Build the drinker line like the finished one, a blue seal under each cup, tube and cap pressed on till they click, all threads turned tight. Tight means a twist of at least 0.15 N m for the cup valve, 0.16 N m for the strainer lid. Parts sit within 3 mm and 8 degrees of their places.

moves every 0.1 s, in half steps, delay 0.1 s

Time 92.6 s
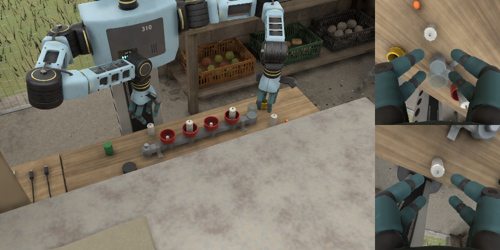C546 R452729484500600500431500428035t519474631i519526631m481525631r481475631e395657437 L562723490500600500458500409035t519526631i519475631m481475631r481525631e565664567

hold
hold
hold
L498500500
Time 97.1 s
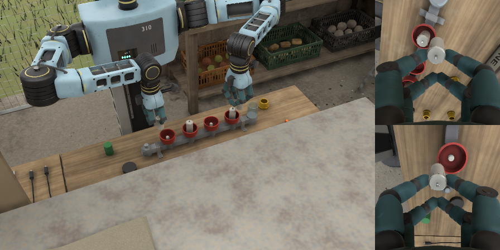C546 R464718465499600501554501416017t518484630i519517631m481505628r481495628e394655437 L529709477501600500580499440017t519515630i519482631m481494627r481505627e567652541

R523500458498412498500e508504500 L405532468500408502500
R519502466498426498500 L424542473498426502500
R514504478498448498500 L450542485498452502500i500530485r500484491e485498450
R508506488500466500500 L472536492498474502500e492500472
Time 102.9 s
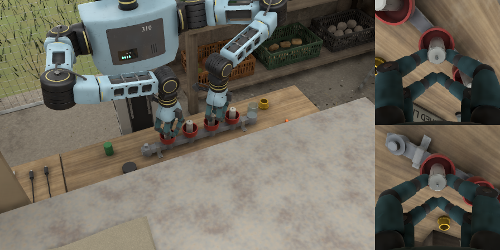C546 R476727461500600500564500577017t519483630i519517630m481505628r481495628e404659438 L517727478500600500540500592017t519515631i519482631m481494627r481505627e566654534

L496500500500500500500
hold
hold
R498498500 L498498502500500500500
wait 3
R498502502t500516493i499474487m500481489r500519489 L496500502t500484493i500526487m500514492r500486492
R496502502500498498500t500507498i500488496m500492496r500508496 L496502502500496498500t500493498i500512496m500506497r500494497
R498504502500494498500t500499500i500501500m500501500r500499500 L496502502500492498500t500501500i500499500m500499500r500501500
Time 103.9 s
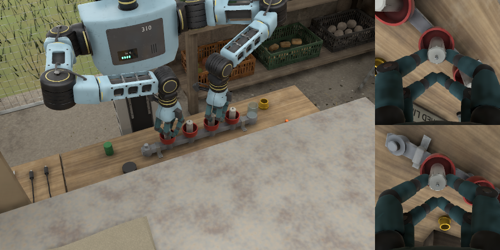C546 R476727461500600500564500576018t519483630i519517630m481505628r481495628e404659438 L517727478500600500541500591017t519516631i519482631m481494627r481505627e566654534

R498502504500486500500t500497500i500503500m500504500r500496500 L496500504500486500500t500503500i500497500m500496500r500504500
R500502506500470500500t500496500i500505500m500506500r500494500 L498500506500470500500t500504500i500496500m500495500r500505500
R502502508500450500500t500493500i500507500m500513501r500487501 L498500510500448500500t500507500i500493500m500489502r500512502
R502500514500414500500i500505500m500513502r500487502 L498500516500414500500i500495500m500488503r500513503
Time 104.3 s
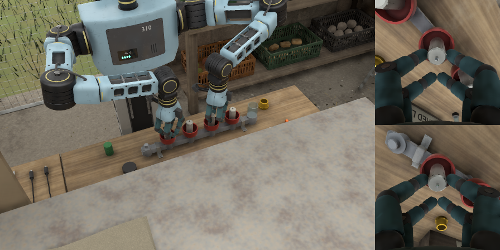C546 R476727462500600500555500583026t519479631i519521631m481510628r481490628e405659439 L517727478500600500529500596025t518519631i519478631m481490627r481509627e566655535

R502500518500384500500t500499500i500501500m500511502r500489502 L494500522500382500500t500503500i500499500m500489503r500512503e504502516
R498498522500362500500 L492500524500362500500e502500514
R496498522500356500500 L488498524500354498500e502496510
R490500522500354500500 L482498520500352498500m500498501
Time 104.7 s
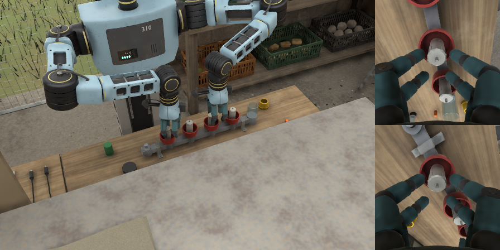C546 R477727465500600500490500599031t519477631i519524631m481522631r481478630e406660439 L516727482500600500462500592032t518524631i519476631m481478630r481522630e566655537

R486500520500352500500 L478498516500350498500
R482500516500352498500 L474500512500350500500
R480500512500352498500 L472500506500350500500r500501500e496496480
R478500508500354500500 L472500502500350500500e496492478
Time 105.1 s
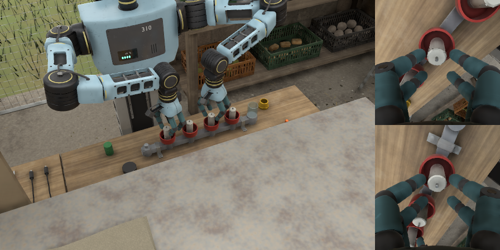C546 R475727468500600500417500555030t519477631i519523631m481523631r481477631e405660439 L513727485500600500404500528032t518524631i519476631m481477631r481523631e566655536

R476500504500354500500 L474498496500350500500e494490474
R476498498500354500500m500501500 L476498490500350500500e494494472
R476498494500352500500 L478498484500352500500e491496468
R478500490500352500500 L482500480500352500500e491496468
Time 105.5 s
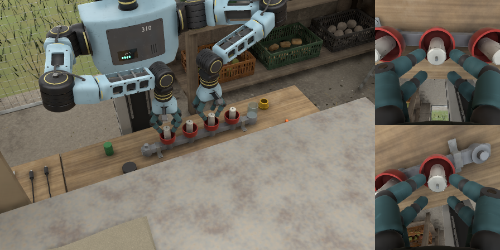C546 R471727468500600500404500471030t519477631i519523631m481523631r481477631e402660438 L509727484500600500418500443032t518524631i519476631m481477631r481523631e565654531

R480500488500352500500 L486500480500350500500e489498470
R486500484500352500500 L492500478500350500500e492496476
R490500482500352500500 L496498476500350498500
R496498480500352500500 L504498476500352498500
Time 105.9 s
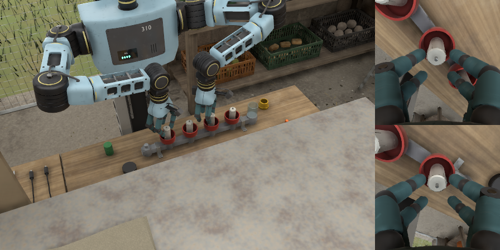C546 R468727466500600500462500408030t519477631i519523631m481523631r481477631e398660437 L507727480500600501493501400032t518524631i519476631m481477631r481523631e563653527

R500498480500354500500 L508498478500352498500
R504498480500354500500 L514500482498350500500e498498498
R508500482500352500500 L518500486498350500500
R512500486500352500500e510494502 L522498490498350500500
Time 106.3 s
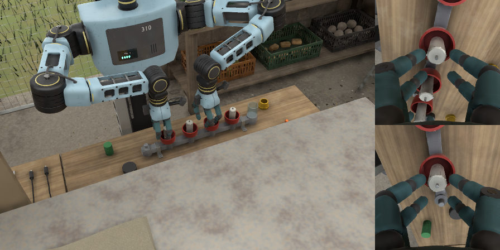C546 R469727462500600500547500412030t519477631i519523631m481524631r481477631e398660437 L509727476500600500574500432032t518524631i519476631m481477631r481523631e563653526

R516500488500356498500e510494502 L522498496500354500500
R516498492500372498500e512500502 L520498500500372500500
R514498496500396500500e514504502 L516500502500396500500
R508498500498434500500 L510498502500434500500
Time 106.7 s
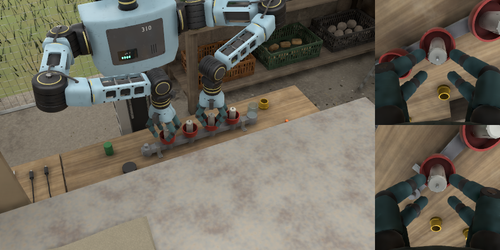C546 R472727460500600500597500474030t519477631i519523631m481524631r481477631e399660438 L513727475500600500600500509032t518524631i519476631m481477631r481523631e564653528

R502500500498468500500
hold
L498500502500498498500
hold
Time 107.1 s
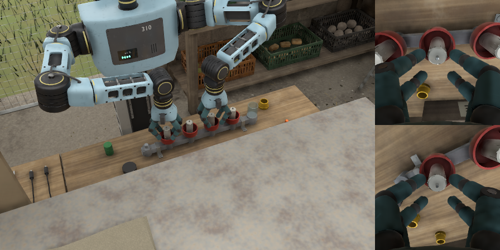C546 R472727460500600500600500495030t519477631i519523631m481524631r481477631e400660438 L514727475500600500596500530032t518524631i519476631m481477631r481523631e564653529

hold
hold
Rt500505500i500495500m500495500r500504500 Lt500495500i500505500m500505500r500495500
Rt500509500i500491500m500491500 L498498502500502500500t500490500i500510500r500491500
R498500502500502500500t500504500i500496500m500496500 Lt500496500i500504500m500505500r500496500
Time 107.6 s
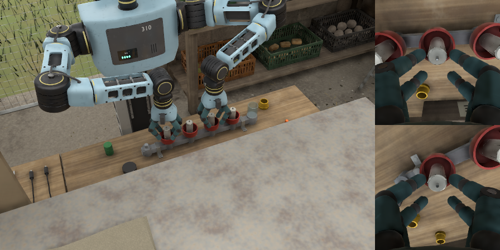C546 R472727460500600500600500495025t519480631i519521631m481521631r481479631e400660438 L514727475500600500595500530027t518521631i519478631m481479631r481521631e564653529

R498500502500504500500t499499500i500496500m500496500r500504500 L498498500500504500500t500495500m500505500r500496500
R496500502500506500500i500501500m500496500 L496498500500506500500t500499499i500502499m500501499r500500501
R496500502500512500500r500504500 L496498500500512500500t500490496i500516494m500514494r500486495
R492500502500528500500t500501500i500498500m500499500r500500501 L492498500500528500500t500481492i500530486m500526487r500474487
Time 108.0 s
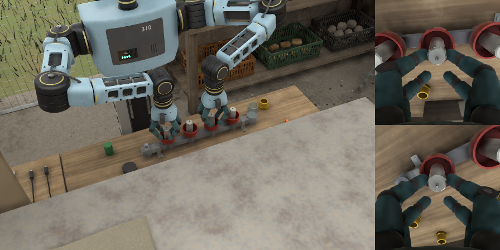C546 R472727460500600500600500493023t518480631i519519631m481516631r481483631e400660438 L514727475500600500596500527021t518518631i519481631m481483631r481517631e564653529

R490500502500550498500t500510497i500484494m500487495r500513495 L488498500500550500500t500475488i500537479m500532481r500467480
R484498506500586498500t500519492i500470486m500475486r500526487 L482498502500586500500t500476488m500523486r500477485
R482498508500618500500t500524488i500463478m500469479r500532479 L478498504500618500500t500476488i500537478m500522486r500477485
R480498514500638500500i500465479m500477485r500523485 L474498508500638500500e492496482
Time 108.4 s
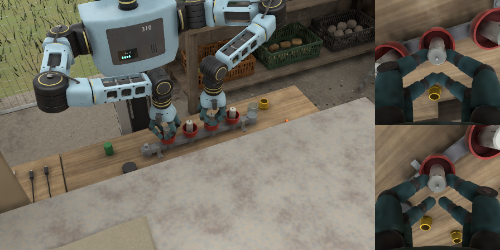C546 R471727460500600500591500458018t518483630i519517631m481505627r481494627e398660437 L512727475500600500600500492017t518516630i519483631m481495626r481505627e564654527

R482498516500646500500t500523489i500464478r500523485 L474498512500646500500e494496486
R486498520500648500500 L478498518500650500500e496492494
R490498522502648500500e498492500 L482498522500650500500
R494498524500648498500e508496502 L486498524500650500500
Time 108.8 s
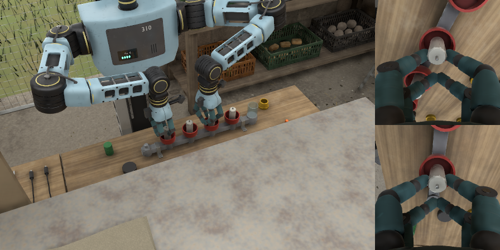C546 R468727463500600500527500404017t518483630i519516631m481504626r481494627e398660437 L508727477500600500558500419017t518516630i519483631m481495626r481505627e563653526

R500498524500648500500e512494502 L492498526500648500500
R504498522500648500500 L498498526500648500500
R508498520500648498500 L504498526500650500500
R512498518500648498500 L510498524500650500500
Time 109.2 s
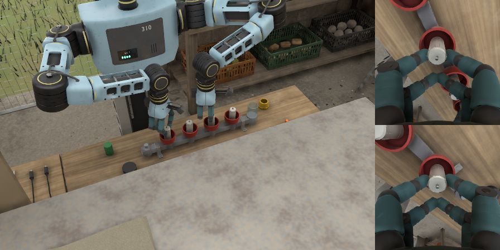C546 R469727467500600500443499418017t518483630i519516631m481504626r481494627e400659438 L507727481500600500473500404017t518515630i519483631m481495626r481505627e564653529

R516498514500648498500 L514498520500650500500
R518498510502648500500 L518498516498648500500e507502530
R520498506502648500500 L520498512498648500500
R520498500500648498500 L522498506498650500500
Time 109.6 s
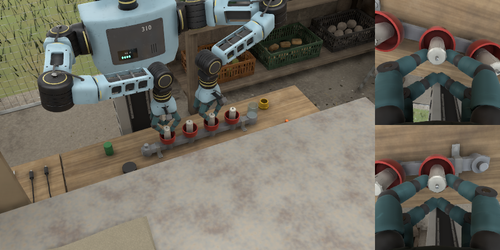C546 R472728468500600500400500492017t518483630i519516631m481504626r481494627e403660438 L510727484500600500408500461017t518516630i519483631m481495626r481505627e566654534

R520498496500648498500e514492504 L522498500500650500500
R516498490500648498500e514494504 L522498494500650500500e502502512
R514496486500648500500 L520498490500648500500e502500508
R510498484500648500500 L516498484498650500500e498496498
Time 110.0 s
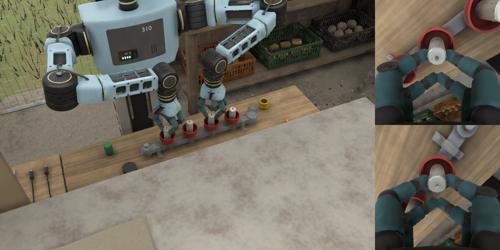C546 R476728467500600500431500572017t518483630i519516631m481504626r481494627e406660439 L514727484500600501412499547017t518516630i519483631m481495626r481505627e566655537

R506498482500648500500 L512498480498650500500e498496494
R502498480498648500500 L508498478500650500500
R498496480498644500500 L502498476500646500500
R494496482498628498500 L498498478500630500500
